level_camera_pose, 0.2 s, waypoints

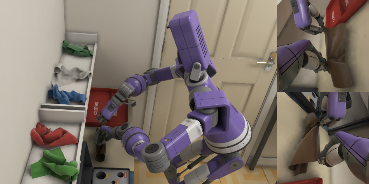R -85 1201 1332, -42 88 20, -43 0 -90, 0, tips 13 39 125, 19 49 125, 4 45 125, -12 47 122. L -82 1212 1187, -50 85 -13, 46 14 -87, 0, tips 15 -41 126, 23 -53 126, 4 -49 127, -13 -47 122. Base. Camera 1305, 6 59 80, 100 -9 0
R479800583458588520457500410000t500500500i500500500m500500500r500500500 L480803547450585487546514413000t500500500i500500500m500500500r500500500 B500500500

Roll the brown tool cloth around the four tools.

R480800583458588521455500411000t503519493i501488495m500497498 L481803547450585486548514414000t501486496i498510497m500506497 B500501500
